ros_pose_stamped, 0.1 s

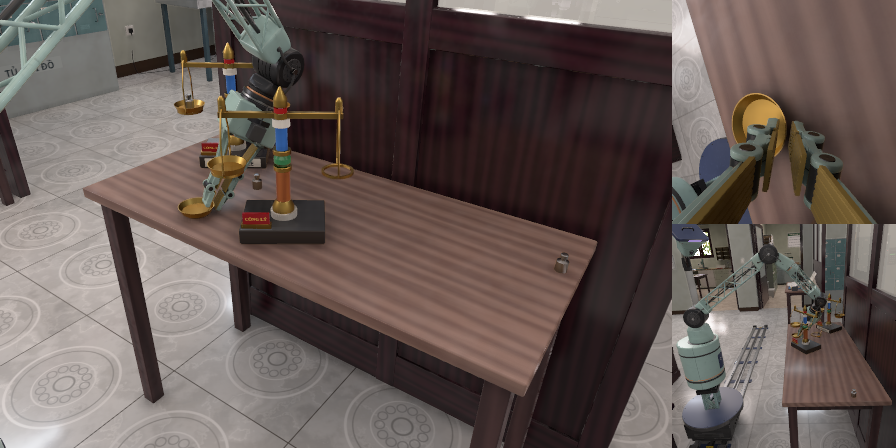R 780 70 792, -38 31 -87, 68 -55 -49, 14. Base. Camera -106 -638 1365, 79 35 -50, 42 -91 2
pose: {position: {x: 0.7798, y: 0.0703, z: 0.7916}, orientation: {x: -0.873, y: -0.416, z: 0.108, w: 0.231}}
gripper: {position: 0.0141}
base: {forward: 0.0000, left: 0.0000, turn_left: 0.000}

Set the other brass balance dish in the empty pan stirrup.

pose: {position: {x: 0.7797, y: 0.0703, z: 0.7906}, orientation: {x: -0.873, y: -0.416, z: 0.108, w: 0.231}}
gripper: {position: 0.0001}
base: {forward: -0.0001, left: 0.0000, turn_left: 0.000}
